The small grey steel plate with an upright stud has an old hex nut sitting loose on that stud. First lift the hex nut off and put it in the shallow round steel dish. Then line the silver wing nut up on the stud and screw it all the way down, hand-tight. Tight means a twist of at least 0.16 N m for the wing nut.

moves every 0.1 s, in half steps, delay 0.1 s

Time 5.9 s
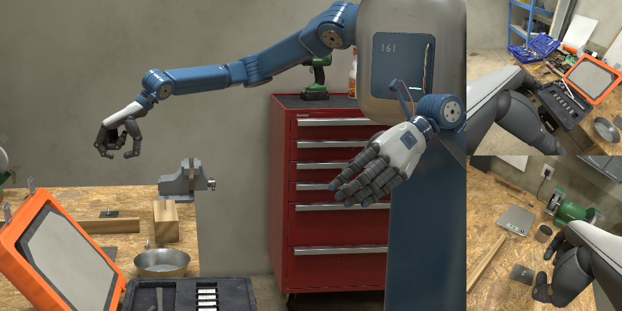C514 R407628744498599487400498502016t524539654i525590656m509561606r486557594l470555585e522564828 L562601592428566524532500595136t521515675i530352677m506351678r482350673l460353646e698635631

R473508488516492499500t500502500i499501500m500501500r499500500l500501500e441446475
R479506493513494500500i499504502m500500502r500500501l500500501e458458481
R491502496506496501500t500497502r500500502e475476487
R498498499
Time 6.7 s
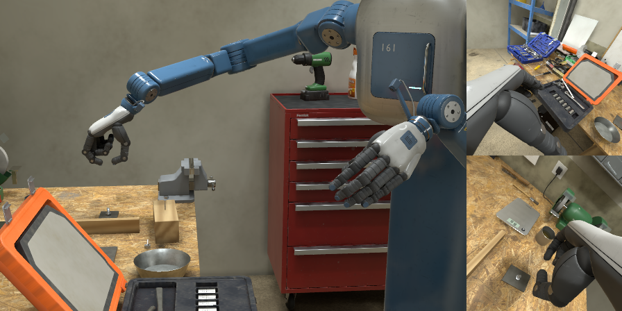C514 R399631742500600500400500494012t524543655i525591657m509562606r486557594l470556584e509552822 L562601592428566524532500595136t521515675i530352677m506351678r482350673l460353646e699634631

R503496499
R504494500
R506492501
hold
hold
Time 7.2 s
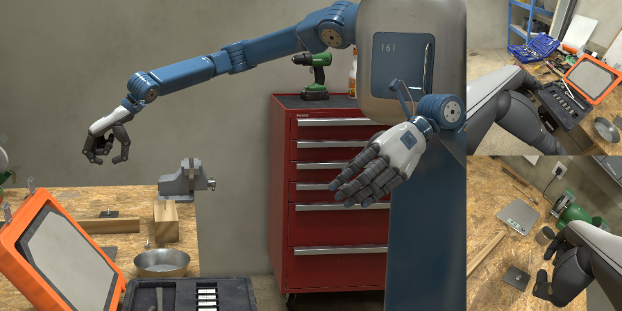C514 R400631742500600500400500494012t524543655i525591657m509562606r486557594l470556584e509552822 L562601592428566524532500595136t521515675i530352677m506351678r482350673l460353646e698634631

hold
R503500499 L503502499
R503510499e495510498 L503512499e495516498
R502524501e495526498 L504528500e495532498
R504540502e496538498 L502540501e496544500
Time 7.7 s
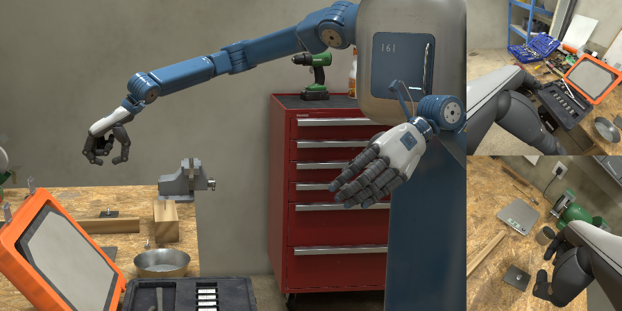C514 R400632742500600500400500494012t524543655i525591657m509562606r486557594l470556584e509553822 L562602592428566524532500595136t521515675i530352677m506351678r482350673l460353646e699635631

R502548501e495540496 L502548501e502542505
R502544501e495540496 L502546501e502542505
R504538500e496538498 L504540500e497542501
R504536500e496538498 L504540500e496542500
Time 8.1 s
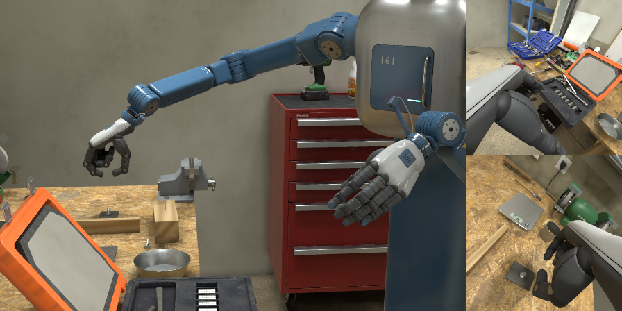C514 R399643742500600500400500494012t524543655i525591657m509562606r486557594l470556584e509564822 L562613592428566524532501595136t521515675i530352677m506351678r482350673l460353646e699646632

R504538502e496540498 L503540499e496542498
R502536501e495538498 L502538501e495542498
R502536501e495538498 L502538501e495542498
R503538499e495538498 L503540499e496542500
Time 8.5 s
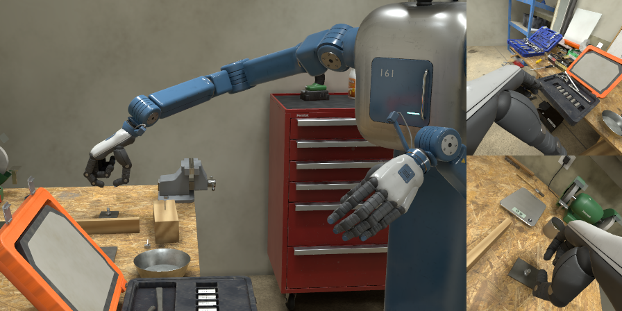C514 R400651742500600500400500494012t524543655i525591657m509562606r486557594l470556584e509571822 L562621592428566524532500595136t521515675i530352677m506351678r482350673l460353646e699653632

R503538499e496538498 L503538499e496542500
R502532501e496538498 L504534502e493542497
R504520502e498536499 L504524502e487540490
R504508500e498520499 Le488524492
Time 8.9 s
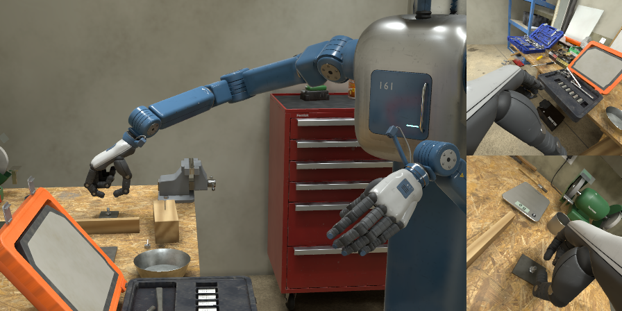C514 R399660742500600500400500494012t524543655i525591657m509562606r486557594l470556584e509581822 L562630593428566524532500595136t521515675i530352677m506351678r482350673l460353646e699664631

hold
L503498499
hold
hold
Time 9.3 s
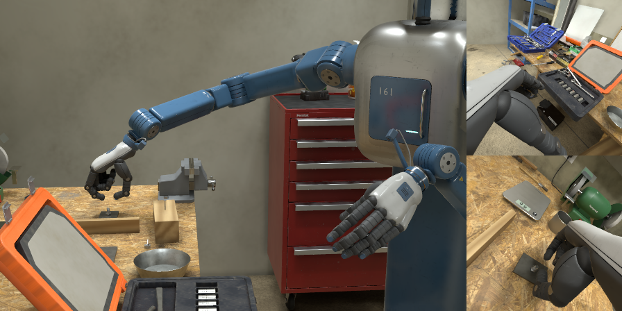C514 R400661742500600500400500494012t524543655i525591657m509562606r486557594l470556584e509582822 L562630592428566524532500595136t521515675i530352677m506351678r482350673l460353646e698664631

R497510501499500506500
R496524500501500512500
R497538501501500512500
R498540499
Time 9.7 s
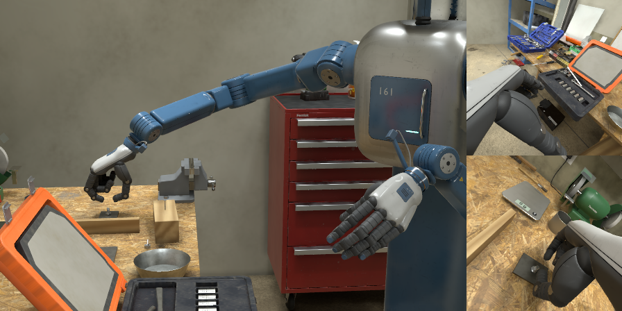C514 R398664742495600500400495494012t524543655i525591657m509562606r486557594l470556584e510585822 L562631592428566524532500595136t521515675i530352677m506351678r482350673l460353646e698664631

R500536500498500504500
R502526501e496506494
R504512502
hold
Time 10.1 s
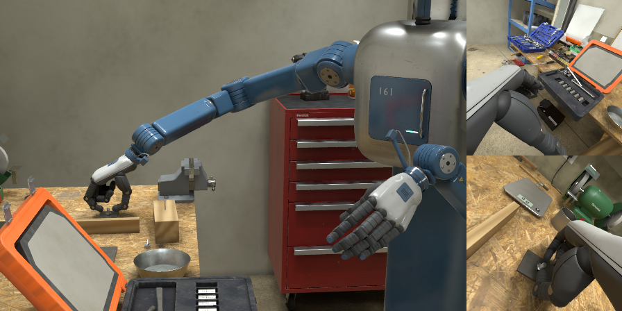C514 R398672741493600500400493494012t524543655i525591657m509562606r486557594l470556584e510586821 L562631592428566524532500595136t521515675i530352677m506351678r482350673l460353646e698664631

hold
R502496501
Rt500504500i500498500
Rt500507500i501495500
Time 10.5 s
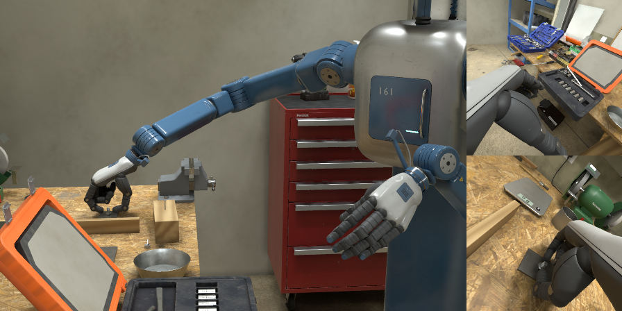C514 R398672742493600500400493494011t525543655i525590657m509562606r486557594l470556584e510586821 L562631592428566524532500595136t521515675i530352677m506351678r482350673l460353646e698664631

Ri501495500
Ri501495500
Ri500495500
Rt500501500i500495500
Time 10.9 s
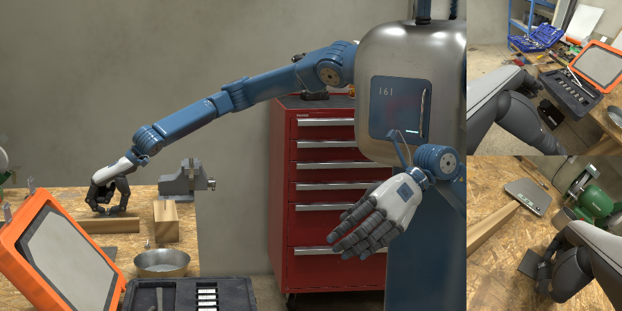C514 R398672742493600500400493494002t525550655i526584657m509562606r486557594l470556584e510586821 L562631592428566524532500595136t521515675i530352677m506351678r482350673l460353646e698664631

Rt500502500i500495500
Rt500504500i501494500
Rt500499500i501494500
Rt500502498i500497497m500500499r500500499
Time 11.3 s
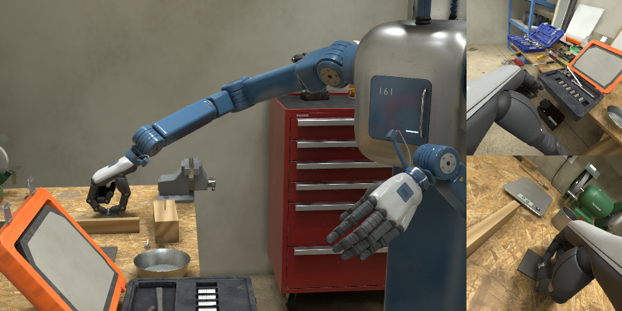C514 R398672742493600500400493494000t524550655i526580658m509562606r486557594l470556584e510586821 L562631592428566524532500595136t521515675i530352677m506351678r482350673l460353646e698664631

Rt501507496i501494495m500500496r500500496l501500496
Rt501511495i501492494m500499495
Rt501510496m500500495r500500496l501501496
Rm500500495r500500496l501501496
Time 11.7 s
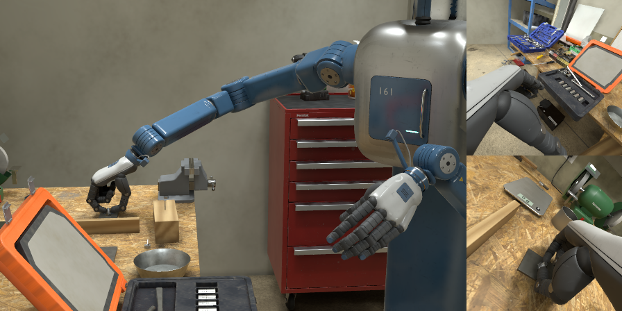C514 R398672742493600500400493494000t524549655i526580657m509561600r486557589l470556580e510586821 L562631592428566524532500595136t521515675i530352677m506351678r482350673l460353646e698664631

Rt502511496m500500496r500501496
Rm500500496r500501496l500501497
Rm500500496r500501496l500501497
Rm500500496r500501496l500501497
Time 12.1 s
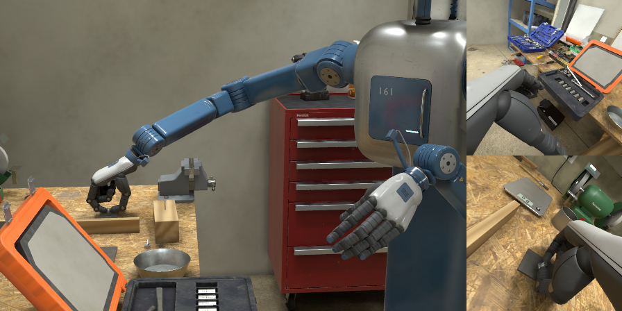C514 R398672742493600500400493494000t524550655i526580657m509562595r486558584l470558576e510586821 L562631592428566524532500595136t521515675i530352677m506351678r482350673l460353646e698664631

R502496501m500500496r500501497l500501497
R502494501
R502490501m500501497r499502498l500501498
R503488499
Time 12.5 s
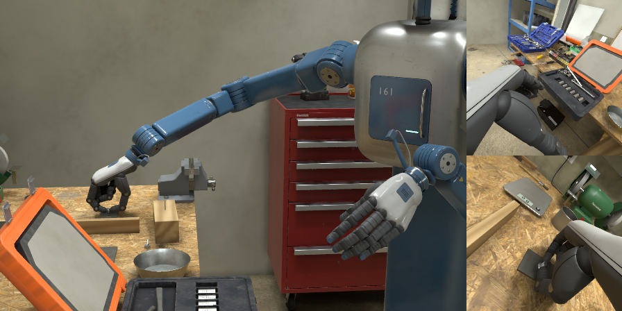C514 R398671742493600500400493494000t525550655i526580657m509562590r486559581l469559573e510586821 L562631592428566524532500595136t521515675i530352677m506351678r482350673l460353646e698664631

R503488499t501510495i502491496m500502499r499502499
R504490500
hold
hold
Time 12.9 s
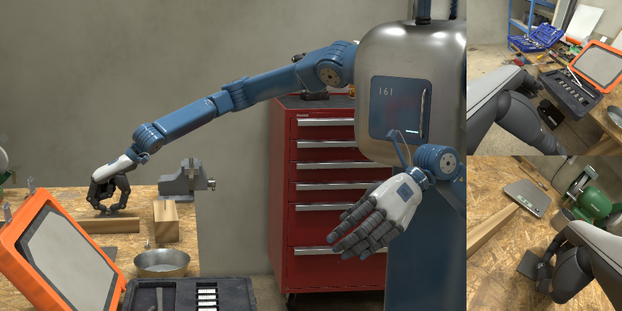C514 R398670742493600500400493494001t524550655i526580658m509564589r485560580l469559572e510586822 L562631592428566524532500595136t521515675i530352677m506351678r482350673l460353646e698664631

R502496501
hold
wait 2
R502490501
R502486501t501508496i501492495r500501499
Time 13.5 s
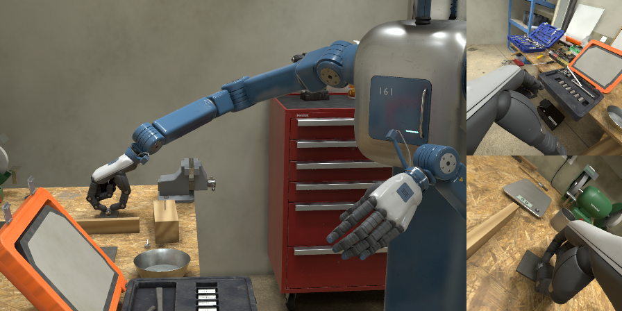C514 R398670742493600500400493494001t524550655i526580658m509564589r485560580l469559572e510586822 L562631592428566524532500595136t521515675i530352677m506351678r482350673l460353646e698664631

R503484499
R503484499
Ri501492496
hold
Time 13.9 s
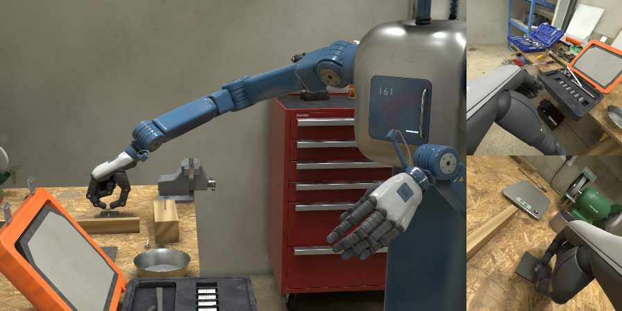C514 R398668741493600500400493494001t524550655i526580657m509564589r486561579l469559572e510586822 L562631592428566524532500595136t521515675i530352677m506351678r482350673l460353646e698664631

R504496502
hold
Ri501493496
hold
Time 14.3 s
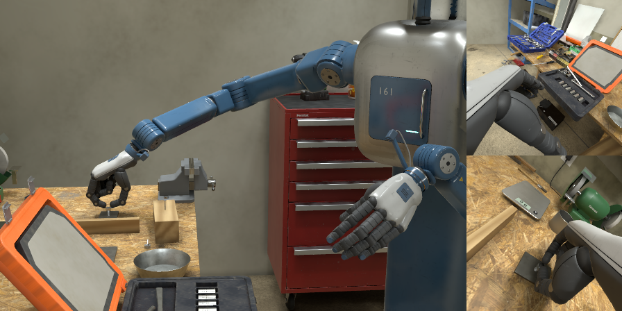C514 R398667742493600500400493494001t524550655i526580658m509564589r486561579l469559572e510586822 L562631592428566524532500595136t521515675i530352677m506351678r482350673l460353646e698664631

R503488499
R503478499
R502474501
R503474499
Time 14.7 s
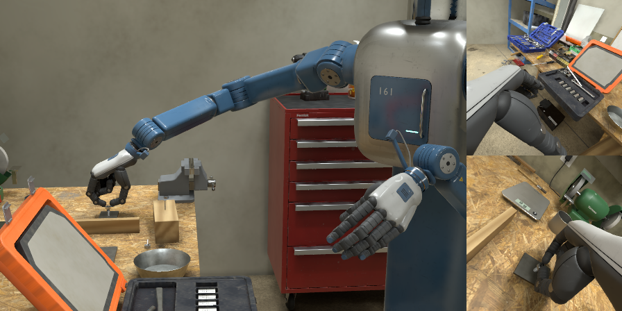C514 R398665742493600500400493494001t524550655i526580658m509564589r486561579l469559572e511585822 L562631592428566524532500595136t521515675i530352677m506351678r482350673l460353646e698664631

R507470490500498500500
R514462478500496500500e488482497
R524450458502494501500
R532442440502490501500
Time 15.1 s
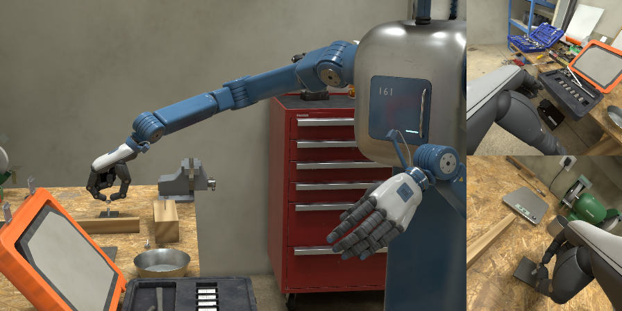C514 R399660739493600499401493493001t524550655i526580658m509564589r486561579l469559572e511584823 L562631592428566524532500595136t521515675i530352677m506351678r482350673l460353646e698664631

R537446424500486500500
R543458414501486498500e464460482
R549476408501486498500e454444475
R548488405498486499500
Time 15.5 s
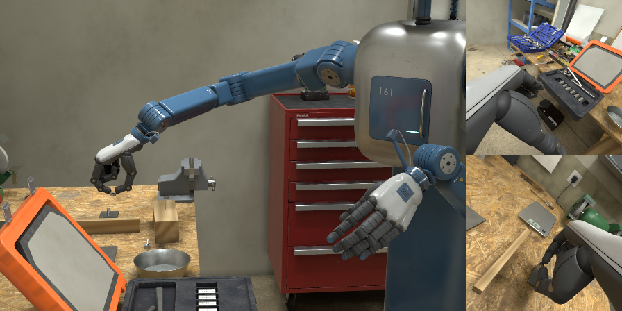C514 R406650724492600500402492485001t524550655i526580658m509564589r486561579l469559572e506579821 L562631592428566524532500595136t521515675i530352677m506351678r482350673l460353646e698664631

R540494422498490499500
R532496440499492497500
R528496449498492499500
R528496453498492499500
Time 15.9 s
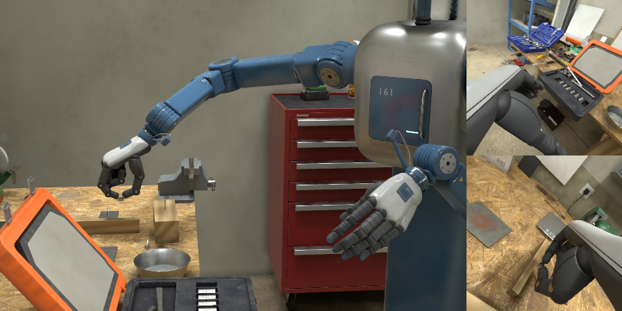C514 R414648707493600499403493477001t524550655i526580658m509564589r486561579l469559572e497566814 L562631592428566524532500595136t521515675i530352677m506351678r482350673l460353646e698665631

R528494453498494499500e450374440
R528494449498494499500e453384430
R529496445498492499500e461414432
R533498436500490500500e462428424
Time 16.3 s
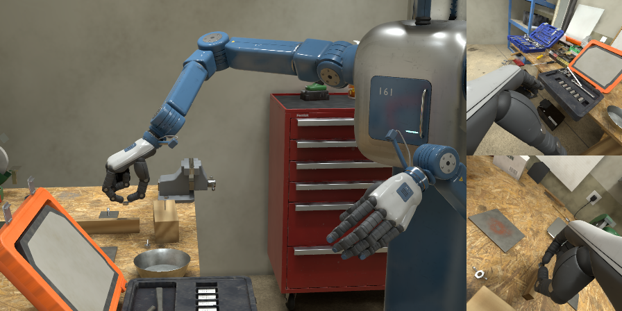C514 R420648695493600498404493471001t524550655i526580658m509564589r486561579l469559572e485539800 L562631592428566524532500595136t521515675i530352677m506351678r482350673l460353646e698664631

R541496420500488500500
R549496406500488500500
R551494402498486499500
R550496404498486499500
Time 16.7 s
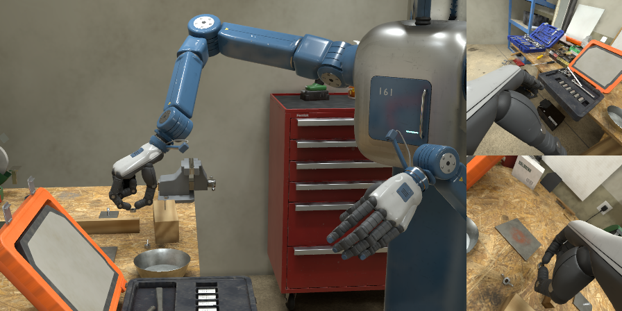C514 R429649677493600498407493463001t524550655i526580658m509564589r486561579l469559572e478528780 L562631592428566524532500595136t521515675i530352677m506351678r482350673l460353646e698665631

R549496406498486499500
R550496404500488500500
R548496403500488500500
R548502405498486499500
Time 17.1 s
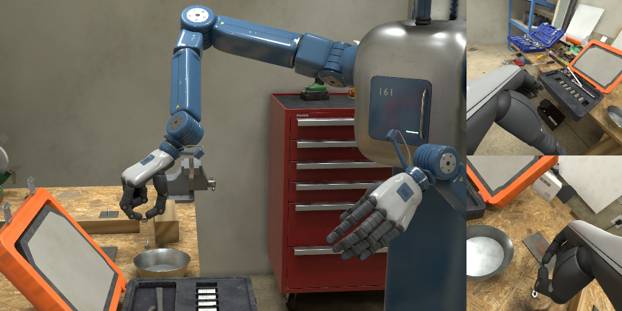C514 R439649656493600498411493455001t524550655i526580658m509564589r486561579l469559572e473522759 L562631592429566524532500595136t521515675i530352677m506351678r482350673l460353646e698665631

R547512407498486499500
R542528418497488501500e491498399
R535542432497490501500t502507497e493510404
R526544453
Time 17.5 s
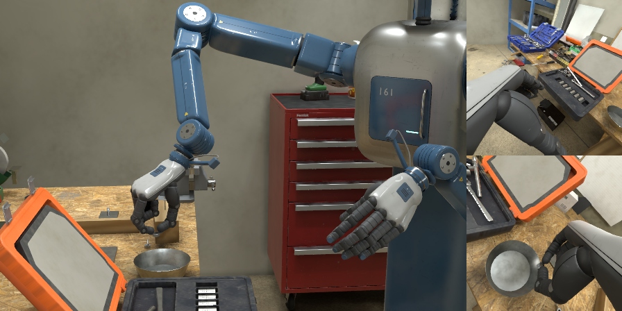C514 R448652639494600497415493447001t524550655i526580658m509564589r486561579l469559572e471521743 L562631592429566524532500595136t521515675i530352677m506351678r482350673l460353646e698665631

R515534472497498501500e497520448
R506518487497498501500e501506465
R501504498
R502498501
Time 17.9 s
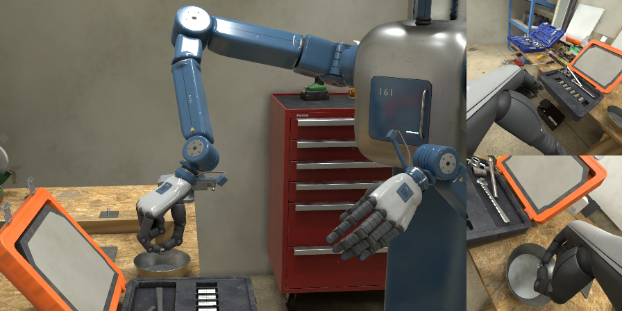C514 R452660631494600496417493445001t525550655i526580657m509564589r486561579l469559572e471524731 L562631592428566524532500595136t521515675i530352677m506351678r482350673l460353646e698664631

hold
hold
R500502500500496500500t501513494i503487493m500500501r500500501l501500501
R500508500500488500500t502519490i504481488e501502494
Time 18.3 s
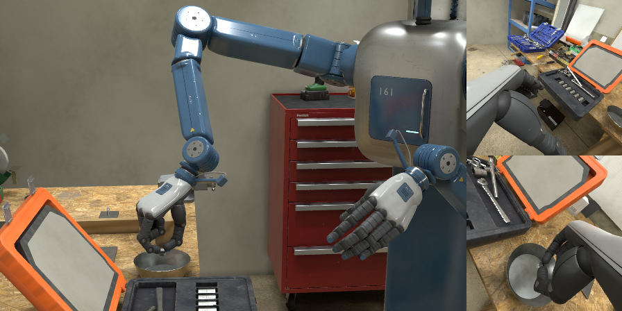C514 R452661631494600496417493444001t525550655i526580657m509564589r486561579l469559572e471524731 L562631592428566524532500595136t521515675i530352677m506351678r482350673l460353646e698664631

R500516500500480500500t502520490e501498494
R498520499500472500500t502521489i503480487m500500499r500500499e500500489
R496528498500472500500e502498477
R498534499497476501500e505496454
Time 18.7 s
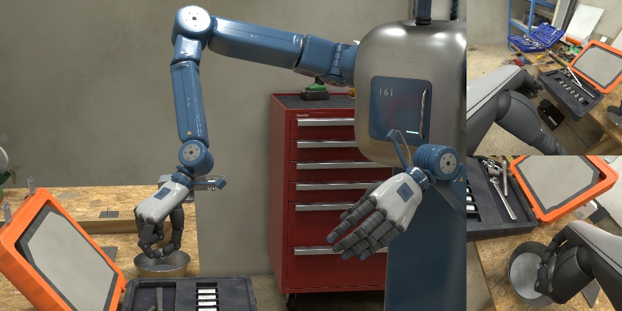C514 R451665630495600496428493431000t525550655i528580658m509564590r486561580l469559573e471523728 L562631592428566524532500595136t521515675i530352677m506351678r482350673l460353646e698664631

R499534502497486501500e510490439
R501530503500494500500t503520490e515488423
R502520501t501510496i500490495e515490434
R503506499t500500499i500500501e508496462
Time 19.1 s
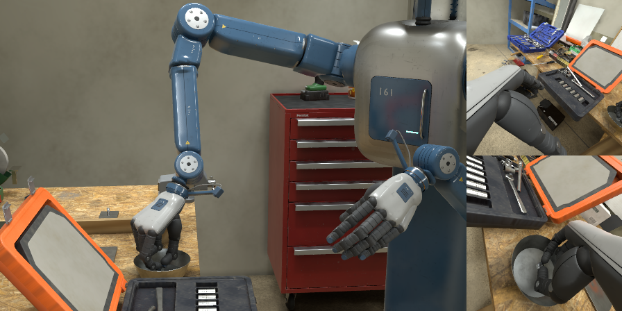C514 R451672630495600495434493425000t525550655i528580658m509564589r486561580l469559573e473521719 L562631592428566524532500595136t521515675i530352677m506351678r482350673l460353646e698665631

Rt500499500i500501500e503502484
R501502503
Rt500498500i500502499
Rt500497500i500505500m500499503r500499502l500499502
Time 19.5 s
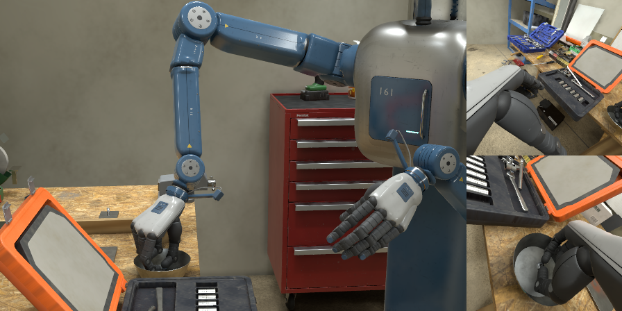C514 R451674630495600495434493425001t524550655i527581658m509564589r486561580l469559573e474520715 L562631592428566524532500595136t521515675i530352677m506351678r482350673l460353646e698665631

Rt500495500i499506500m500498507l501497504
Rt500497500i498504500m500499508r500497508l501497505
Rt500499500i498502499m500500509r500499506l501498508
Rt500501500i499500499m500500508r500499504
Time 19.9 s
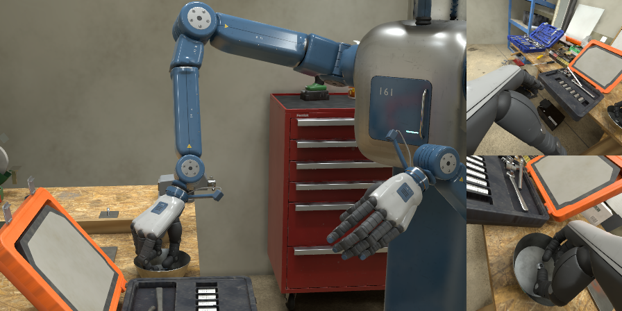C514 R451674630495600495434493425008t524545655i526587657m509562597r486558586l469556578e474520715 L562631592428566524532500595136t521515675i530352677m506351678r482350673l460353646e698665631

Rm499500506r500500503l500500505
Rr500500503
Rm500500502r500500503
Rr500500503l501500501
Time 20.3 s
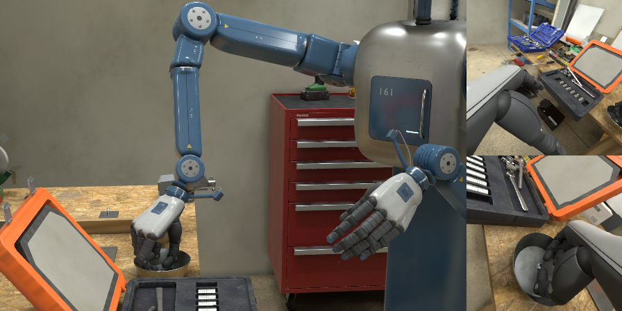C514 R451674630495600495434493425007t524546655i525587657m509562604r486558591l469556584e474520715 L562631592428566524532500595136t521515675i530352677m506351678r482350673l460353646e698665631

hold
R502488501r500499502
R502474501e499492517
R503456499e498484534
R503442499t500499500e500478539
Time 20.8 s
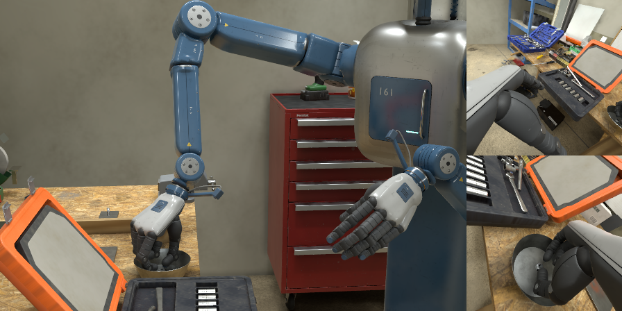C514 R451671631495600495434493425007t524546655i525587657m509562605r486557594l470556585e473519719 L562631592428566524532500595136t521515675i530352677m506351678r482350673l460353646e698665631

R502438501i499501500e505470528
R503444499e507470519
R503462499t500499500i500501500e506478511
R503484499
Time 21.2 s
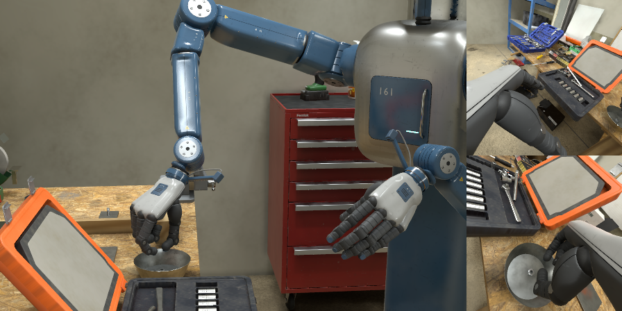C514 R451659630495600495434493425008t524545655i525588657m509562605r486557594l470556585e474512726 L562631592428566524532500595136t521515675i530352677m506351678r482350673l460353646e698664631

hold
hold
hold
R504496502
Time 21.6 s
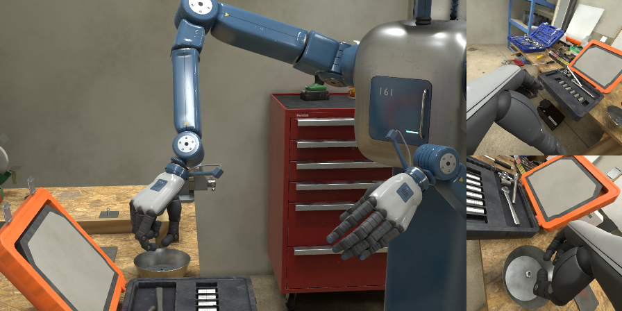C514 R450658630495600495434493425009t524545655i525588657m509562605r486557594l470556585e475512726 L562631592428566524532500595136t521515675i530352677m506351678r482350673l460353646e698665631

hold
hold
R502496501
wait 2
R504498502
hold
R499496502
R494492504499502502500
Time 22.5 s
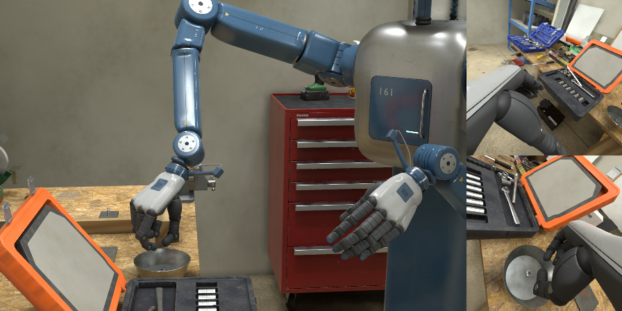C514 R451658631495600495434493425009t524545655i525588657m509562605r486557594l470556585e475512726 L562631592428566524532500595136t521515675i530352677m506351678r482350673l460353646e698665631

R489488506498502504500
R484484506498502504500
R479480508498502504500e497504516
R474478510498504505500
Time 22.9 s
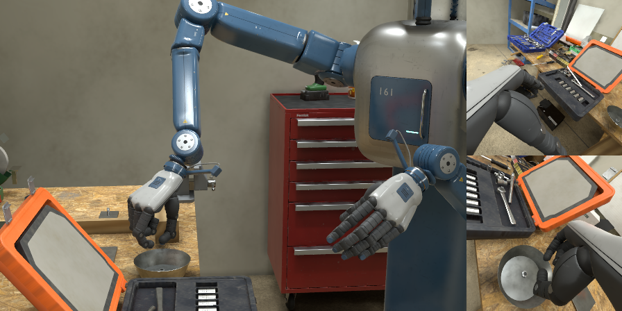C514 R447656632493600494433491426009t524545655i525588657m509562605r486557594l470556585e474512730 L562631592428566524532500595136t521515675i530352677m506351678r482350673l460353646e698664631

R469476515497506507500
R464472517497506507500e497506531
R460468519497506507500e497506540
R457466522497506507500e497508540
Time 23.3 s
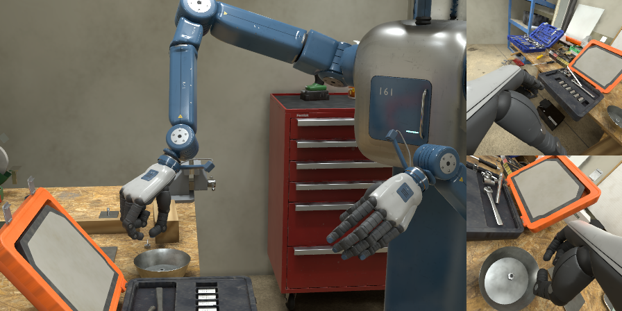C514 R441652634489599492431487429009t524545655i525588657m509562605r486557594l470556585e474512735 L562631592428566524532500595136t521515675i530352677m506351678r482350673l460353646e698664631

R453464525496508509500e498508543
R451462530496508509500e499510546
R449462534496510509500e500512553
R446460537498510510500e501514555
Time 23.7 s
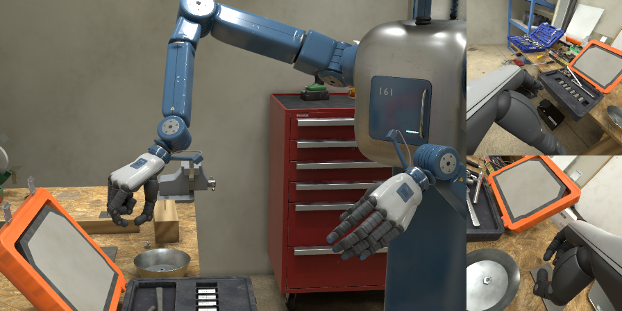C514 R428643640482598490428480433009t524545655i525588657m509562605r486557594l470556585e474514749 L562631592428566524532500595136t521515675i530352677m506351678r482350673l460353646e698664631

R445460543498510510500e503514556
R444458547498512510500e504518559
R444458551497512512500e505522562
R444460556498514510500e507524562
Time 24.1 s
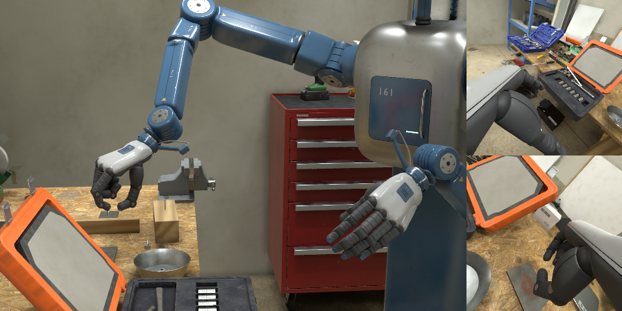C514 R417636648476596490425475439009t524545655i525588657m509562605r486557594l470556585e475516760 L562631592428566524532500595136t521515675i530352677m506351678r482350673l460353646e698665631

R447460559498514510500e509528563
R447462564499514508500e511530562
R449466569499514508500e513534563
R452470572499516508500e514538561
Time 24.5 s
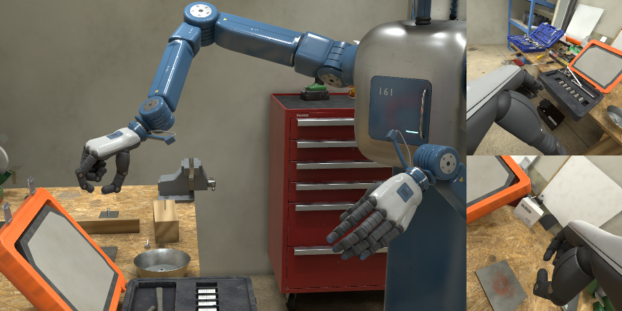C514 R405628661468594491421468447009t524545655i525588657m509562605r486557594l470556585e477522775 L562631592428566524532500595136t521515675i530352677m506351678r482350673l460353646e698665631

R454472576499516506500e516542562
R458476578499516506500e517544558
R462480579500516504500e519544555
R468486580499516502500e522548554
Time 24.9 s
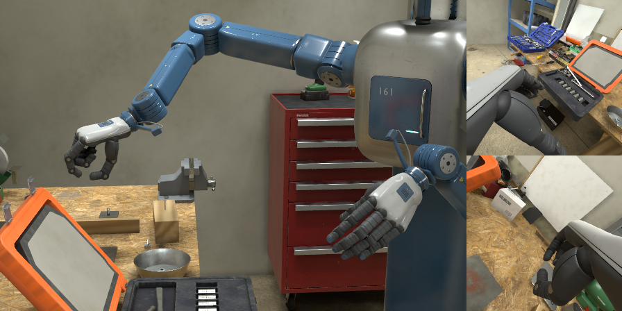C514 R394623678463593494417464457009t524545655i525588657m509562605r486557594l470556585e481531790 L562631592428566524532500595136t521515675i530352677m506351678r482350673l460353646e698664631

R472490582499516502500e524550553
R476496581499516502500e523552546
R479500580500516500500e523554541
R484504578501516498500
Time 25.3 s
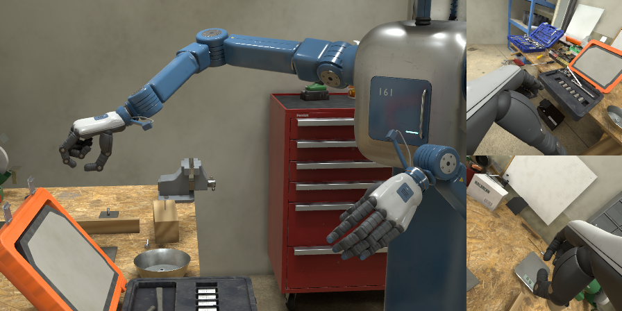C514 R387621695462593497413463467009t524545655i525588657m509562605r486557594l470556585e487544803 L562631592428566524532500595136t521515675i530352677m506351678r482350673l460353646e698665631

R489510576502514496500
R494514572502514496500
R497518569500514496500
R501524564501512494500
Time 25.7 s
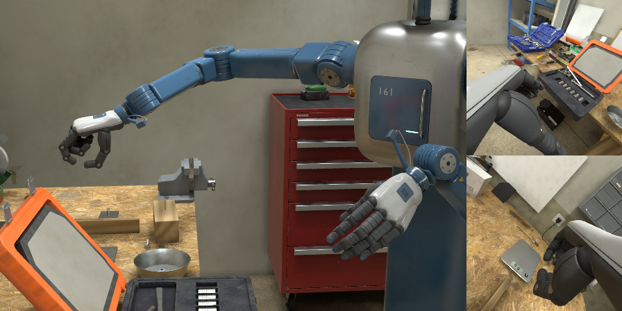C514 R384624714465594501408466478009t524545655i525588657m509562605r486557594l470556585e496562814 L562631592428566524532500595136t521515675i530352677m506351678r482350673l460353646e698664631

R506526560501510494500e525554518
R508530554501510494500e527558517
R512532551500510491500e525558512
R514534546500508491500e524554509
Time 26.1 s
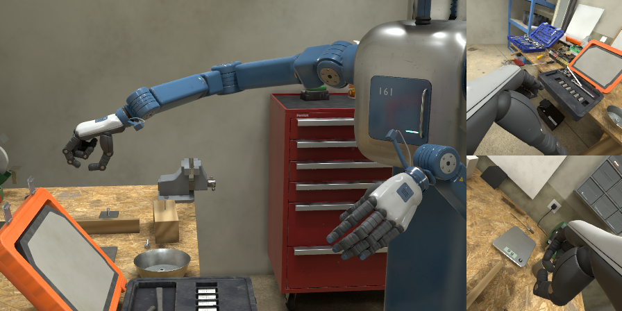C514 R384630725470595503406470485009t524545655i525588657m509562605r486557594l470556585e501572817 L562631592428566524532500595136t521515675i530352677m506351678r482350673l460353646e698664631

R515534540500508491500e523554504
R517536534500506491500e522552501
R519536531498504490500e522552499
R519534526498504490500e521552497
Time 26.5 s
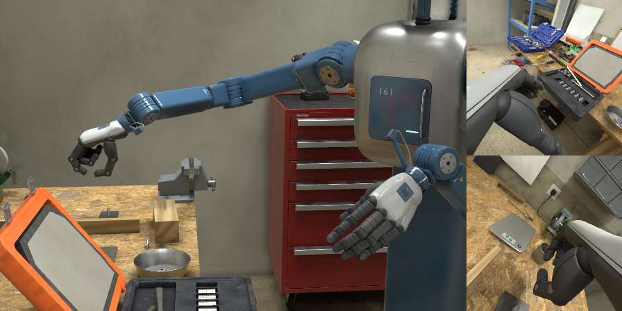C514 R388640735478597503403478490009t524545655i525588657m509562605r486557594l470556585e508588819 L562631592428566524532500595136t521515675i530352677m506351678r482350673l460353646e698664631

R521532523498504490500e520550494
R521532516499504493500e519546493
R520532514499502493500e517542492
R519528511499502493500e515538491
